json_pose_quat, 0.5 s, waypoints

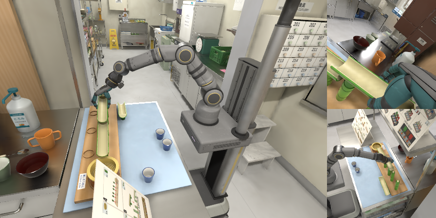R 621 -83 175, 2 15 -99, 100 1 2, 40, tips 13 12 104, 18 65 105, 3 65 105. Base. Camera 534 706 651, -25 -81 -54, -97 25 6
{"arm": {"position": [0.621, -0.083, 0.175], "rotation": [0.048, -0.703, -0.707, -0.060], "gripper": 0.040, "thumb": [0.013, 0.012, 0.104], "index": [0.018, 0.065, 0.105], "middle": [0.003, 0.065, 0.105]}, "base": [0.000, 0.000, 0.000]}

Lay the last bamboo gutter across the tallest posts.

{"arm": {"gripper": 0.062, "thumb": [0.013, 0.001, 0.104], "index": [0.018, 0.078, 0.105], "middle": [0.003, 0.078, 0.105]}}
